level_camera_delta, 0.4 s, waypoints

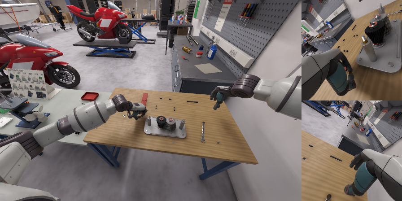R 439 491 484, 1 100 0, 29 -1 96, 68, tips 21 13 153, 34 102 155, 9 102 154. L -82 656 486, 0 100 1, -75 0 -66, 0, tips 24 -43 133, 27 -72 135, 9 -55 84. Base. Camera 670, 0 70 72, 100 0 0

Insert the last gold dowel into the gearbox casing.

R500500500500500500501t500500500i500500500m500500500 L528424489499490500500t500499499i500503499m500500500 B500500500
